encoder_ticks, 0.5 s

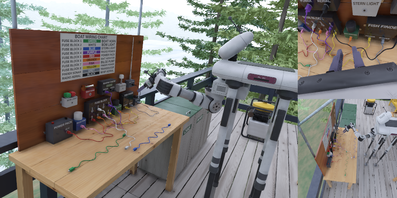R joints -48 106 83 113 118 89 -89, 823 -20 252, 66 28 -70, 39 -92 0, 26. Torso joints 613. Base. Camera -52 1485 732, 44 -85 -30, -87 -49 11
1502,3260,2995,3329,3388,3057,1036,26,613,0,0,2048

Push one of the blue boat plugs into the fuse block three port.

1342,3240,3039,3473,3423,3098,907,26,614,0,0,2048
